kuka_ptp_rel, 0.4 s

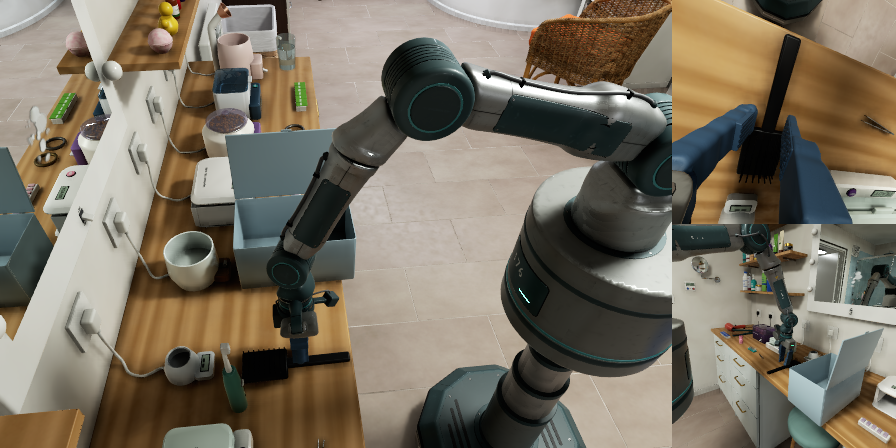R joints -1 67 87 22 27 -20, 622 49 51, 0 17 -99, -1 98 17, 34. Torso joints 371. Camera 605 576 935, -8 -71 -70, -99 10 0

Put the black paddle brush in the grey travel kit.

PTP_REL {A1 -0.13, A2 3.32, A3 -1.71, A4 1.93, A5 -1.94, A6 -1.97}
GRIP(27.4)
